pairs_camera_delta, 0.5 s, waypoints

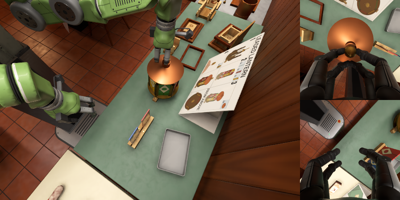R -245 47 523, 7 31 95, 96 -27 1, 47, tips 18 -32 147, 18 31 147, -18 31 147, -18 -31 147. L 49 -169 580, 1 42 91, -16 90 -42, 22, tips 18 19 146, 18 -18 146, -18 -5 145, -18 5 145. Base. Camera 703, -1 -42 -91

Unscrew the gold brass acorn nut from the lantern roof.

R: position x=+0 y=+0 z=+0 rotation rx=+0.0 ry=+0.1 rz=+0.0 thumb thumb_x=+0 thumb_y=+0 thumb_z=+0 index index_x=+0 index_y=+0 index_z=+0 middle middle_x=+0 middle_y=+0 middle_z=+0 ring ring_x=+0 ring_y=+0 ring_z=+0 | L: position x=+7 y=+15 z=-8 rotation rx=-0.2 ry=-26.1 rz=-56.6 grip=-15 thumb thumb_x=+0 thumb_y=-18 thumb_z=-8 index index_x=+0 index_y=+28 index_z=-13 middle middle_x=+0 middle_y=+25 middle_z=-15 ring ring_x=+0 ring_y=-25 ring_z=-15 | base forward=+0 left=+0 turn_left=+0.0
